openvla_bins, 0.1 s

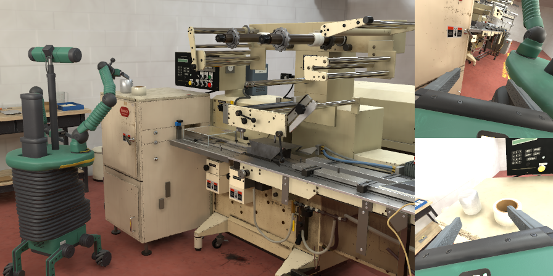R -635 -443 3574, 29 16 94, 95 6 -30, 110. L -1026 9 3616, 84 34 -41, -48 15 -86, 110. Base. Camera 1622, 0 -98 -20

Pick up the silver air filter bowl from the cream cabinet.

128 128 128 128 128 128 255 128 128 128 128 128 128 255 139 138 128
